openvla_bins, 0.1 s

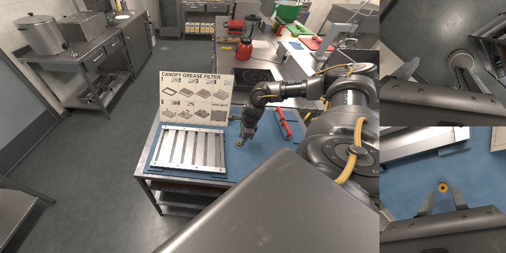R 276 69 796, 0 67 74, 10 -74 67, 42. L -600 288 244, 0 67 74, 82 -42 38, 110. Base. Head -35 48. Camera 699, 0 -67 -74

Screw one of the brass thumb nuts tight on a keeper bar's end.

128 131 132 128 129 128 98 128 128 128 128 128 128 255 128 128 128 128 128
